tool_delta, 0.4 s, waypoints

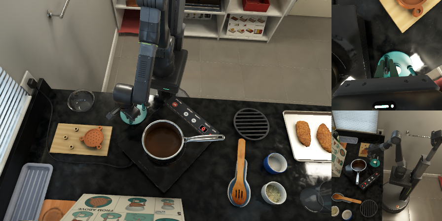R -147 950 453, -1 100 0, -78 -1 63, 13. Base. Camera 1010, 2 89 46, 100 -3 0

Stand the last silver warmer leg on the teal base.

R500500502500499500540 B500500500
